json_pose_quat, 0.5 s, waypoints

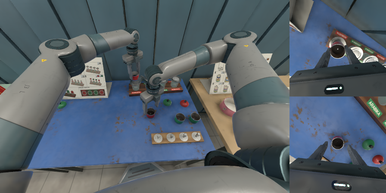R 459 -136 80, 0 0 -100, 42 -91 0, 82. L 721 -79 158, 0 0 -100, 50 -86 0, 57. Base. Head -13 49. Camera 133 -19 596, 64 -15 -76, -22 -97 0
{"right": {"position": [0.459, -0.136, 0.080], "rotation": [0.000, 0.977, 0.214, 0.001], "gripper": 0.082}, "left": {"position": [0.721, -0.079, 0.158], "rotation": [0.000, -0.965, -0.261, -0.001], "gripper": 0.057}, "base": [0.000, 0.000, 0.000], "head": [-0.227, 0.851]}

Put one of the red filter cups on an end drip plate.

{"right": {"rotation": [0.000, 0.977, 0.214, 0.000]}, "left": {"position": [0.720, -0.078, 0.129], "gripper": 0.050}}
